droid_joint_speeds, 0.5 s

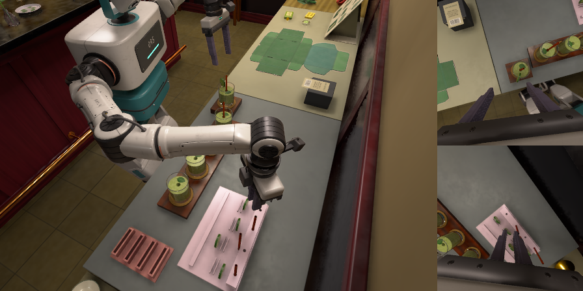R joints 101 45 -94 54 -85 98 -21, 575 -420 170, 0 1 -100, 50 -87 -1, 18. L joints 119 56 -92 130 108 -90 54, 354 186 223, 16 -6 -98, -35 -94 0, 92. Torso joints 321. Camera 563 -727 760, -16 62 -77, 97 22 -3

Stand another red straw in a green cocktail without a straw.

[-0.05, -0.03, -0.01, -0.20, -0.02, -0.05, -0.17, 0.86, 0.00, 0.00, 0.00, 0.00, 0.00, 0.00, 0.00, 0.28, 0.000]
